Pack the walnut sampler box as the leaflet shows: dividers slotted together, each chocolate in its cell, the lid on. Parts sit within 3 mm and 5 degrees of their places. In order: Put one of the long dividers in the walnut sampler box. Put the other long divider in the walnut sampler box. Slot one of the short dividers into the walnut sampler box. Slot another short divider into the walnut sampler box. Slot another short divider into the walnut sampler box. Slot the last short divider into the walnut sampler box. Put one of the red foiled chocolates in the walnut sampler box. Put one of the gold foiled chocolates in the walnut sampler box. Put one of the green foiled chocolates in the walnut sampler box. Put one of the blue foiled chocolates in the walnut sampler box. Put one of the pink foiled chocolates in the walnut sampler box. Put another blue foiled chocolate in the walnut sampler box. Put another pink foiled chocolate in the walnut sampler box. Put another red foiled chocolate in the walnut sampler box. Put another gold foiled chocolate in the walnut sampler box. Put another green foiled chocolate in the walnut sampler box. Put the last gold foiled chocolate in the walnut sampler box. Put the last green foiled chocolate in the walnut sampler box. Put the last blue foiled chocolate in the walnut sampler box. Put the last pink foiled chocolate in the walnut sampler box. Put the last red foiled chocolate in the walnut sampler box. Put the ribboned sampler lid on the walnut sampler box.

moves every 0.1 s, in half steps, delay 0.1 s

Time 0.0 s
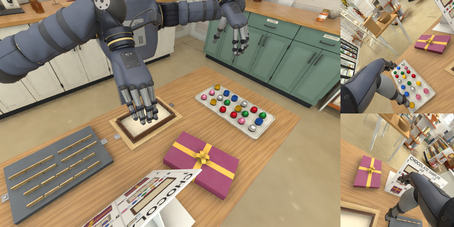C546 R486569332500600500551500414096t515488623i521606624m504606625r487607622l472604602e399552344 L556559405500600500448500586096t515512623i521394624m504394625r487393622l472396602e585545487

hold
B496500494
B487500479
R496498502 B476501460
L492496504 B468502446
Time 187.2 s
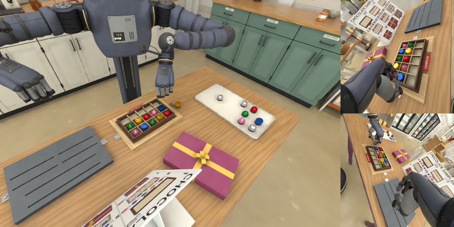C546 R408580344500600500598500481000t517535607i518558608m507543574r490540566l479539560e330559396 L495612391500600500506500600000t517465607i519446609m506456574r490460566l478461559e570568452

L500494500t500506500i498488500
L500480500t499515500i497481500
L500462500t499513501i497481500
L500442500t500509501
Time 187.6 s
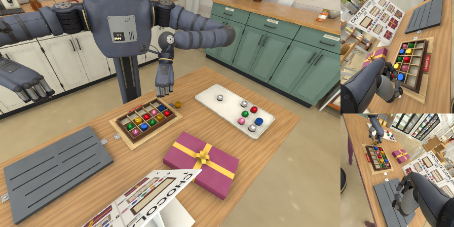C546 R408581344500600500598500481000t517535607i518558608m507543574r490540566l479539560e330559396 L495610391500600500506500600008t517470607i518438608m506456574r490460566l479461560e570567451

L500430502t500504500
L500426502t500502499
L500434500
L500452500
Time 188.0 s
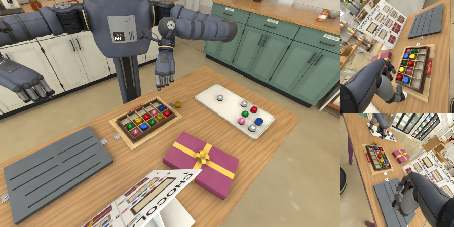C546 R408581344500600500598500481000t517535607i518558608m507543574r490540566l479539560e330559396 L495596391500600500506500600022t517479607i516427608m506456574r490460566l479461560e570560450

L500470500
hold
hold
hold
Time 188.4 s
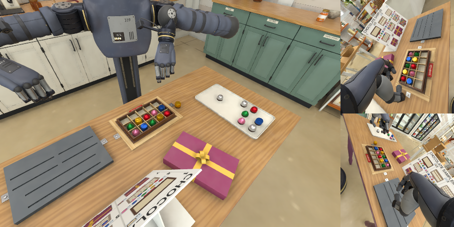C546 R408581344500600500598500481000t517535607i518558608m507543574r490540566l479539560e330559396 L495589391500600500506500600022t517479606i516427608m506456574r490460566l479461560e569556449

L500500500
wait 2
L510512500
L520528502e514508526
L536550504
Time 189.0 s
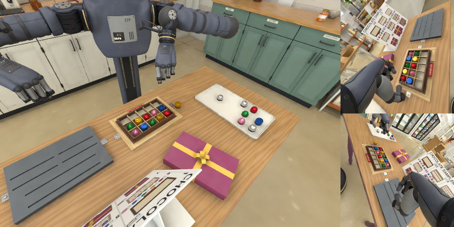C546 R408581344500600500598500481000t517535607i518558608m507543574r490540566l479539560e330559396 L496591391500600500506500600022t517479606i516427608m506456574r490460566l479461560e570557450

L546564504
L554576504
L556580504
L554578504
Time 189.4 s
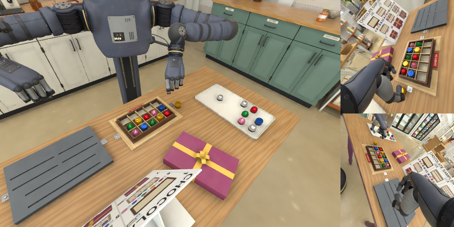C546 R408581344500600500598500481000t517535607i518558608m507543574r490540566l479539560e330559396 L506605391500600500506500600022t517479606i516427608m506456574r490460566l479461560e574563460

L548572504
L536556504
L524538504
L512518502
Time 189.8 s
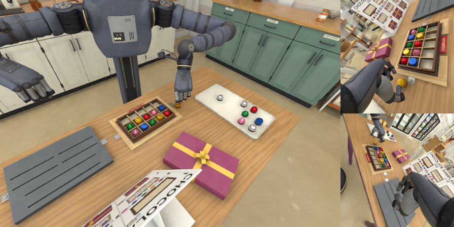C546 R408581344500600500598500481000t517535607i518558608m507543574r490540566l479539560e330559396 L516619392500600500506500600022t517479606i516427608m506456574r490460566l479461560e577568471

L502506500
hold
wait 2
L500510500
L498522500t501496500i501504500
